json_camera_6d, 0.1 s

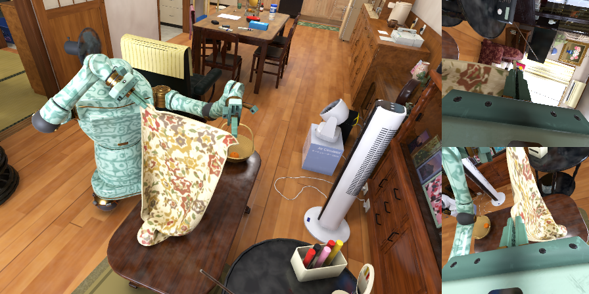R -292 -164 1022, 71 62 33, -31 70 -65, 3. L 49 -49 967, -2 85 -52, 5 -52 -85, 3. Camera 1598, 9 -78 -62
{"right": {"position": [-0.292, -0.164, 1.022], "rotation": [0.630, -0.360, -0.688, -0.308, 0.698, -0.647], "gripper": 0.003}, "left": {"position": [0.049, -0.049, 0.967], "rotation": [0.999, 0.045, 0.029, 0.048, -0.520, -0.853], "gripper": 0.003}}

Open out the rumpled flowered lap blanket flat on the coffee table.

{"right": {"position": [-0.292, -0.162, 1.022], "rotation": [0.631, -0.358, -0.688, -0.307, 0.700, -0.645], "gripper": 0.000}, "left": {"position": [0.050, -0.047, 0.966], "rotation": [0.999, 0.045, 0.030, 0.049, -0.521, -0.852], "gripper": 0.000}}
